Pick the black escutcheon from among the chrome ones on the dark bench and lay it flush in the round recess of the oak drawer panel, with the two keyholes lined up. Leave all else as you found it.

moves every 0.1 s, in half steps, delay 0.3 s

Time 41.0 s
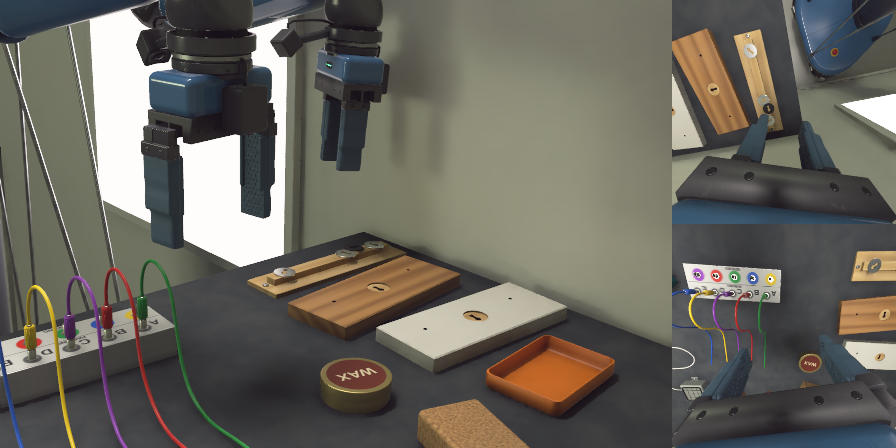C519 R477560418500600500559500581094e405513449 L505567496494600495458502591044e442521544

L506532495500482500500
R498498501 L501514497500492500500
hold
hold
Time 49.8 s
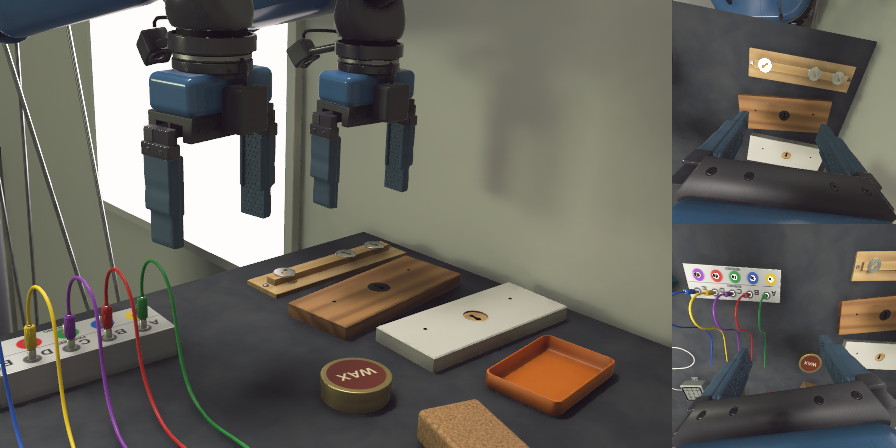C519 R478560418500600500559500581094e405513449 L510566466500600500574500568094e456514525

hold
hold
hold
hold
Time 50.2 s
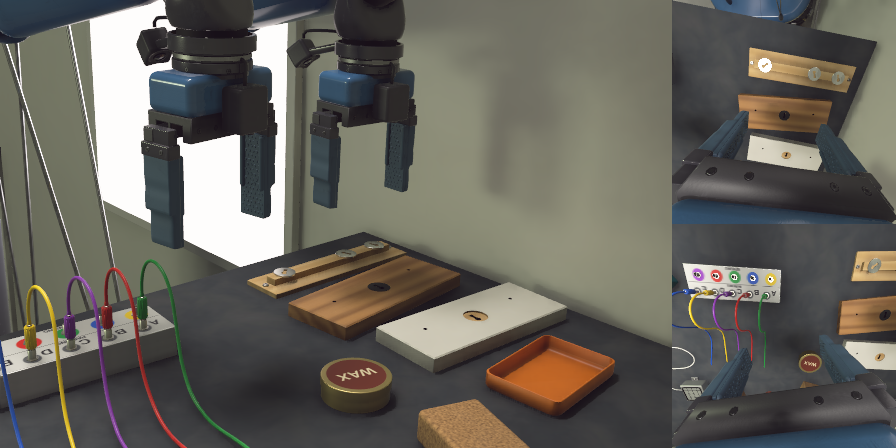C519 R477560418500600500559500581094e405513449 L510566466500600500574500568094e456514525

hold
hold
hold
hold
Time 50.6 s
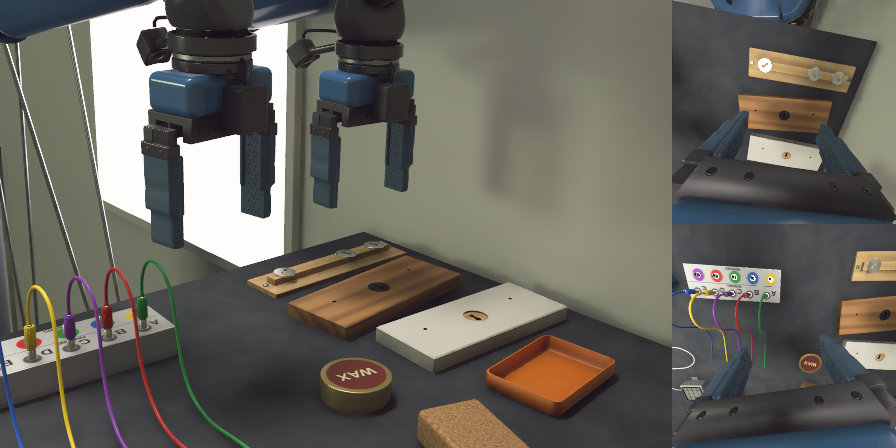C519 R477560418500600500559500581094e405513449 L510566466500600500574500568094e456514525

done
